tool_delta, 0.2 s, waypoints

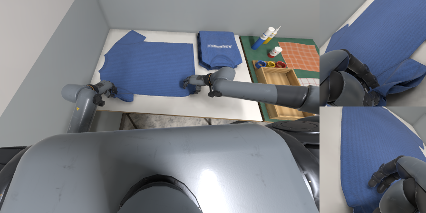R 198 596 351, -2 100 1, -82 -3 57, 57, tips 17 11 124, 27 84 125, 6 84 125, -16 84 121. L -277 565 298, 1 100 2, -33 3 -94, 0, tips 16 -45 121, 25 -58 124, 6 -58 123, -13 -54 121. Base. Head -3 69. Camera 630, 0 93 36, 100 0 0

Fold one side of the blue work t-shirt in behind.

R501497511500500500501t500499500i500501500m500501500r499501500 L500500500t505474486i498519492m500509496r500499500 B500500500
